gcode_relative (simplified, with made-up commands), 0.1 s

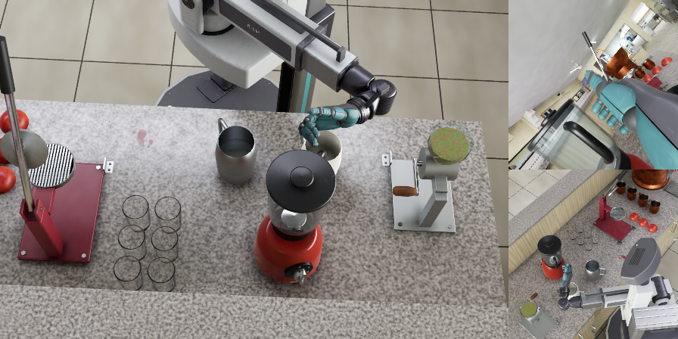R 225 590 1166, 84 53 12, 52 -85 12, 0, tips 65 95 80, 23 66 104, 4 68 110, -12 64 105, -30 58 92. Camera 903 1033 2501, -34 -33 -88, -73 68 3

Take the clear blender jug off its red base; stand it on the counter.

G91 G1 X0.9 Y-1.1 Z-3.8 A1.1 B1.7 C-1.0 S0.0
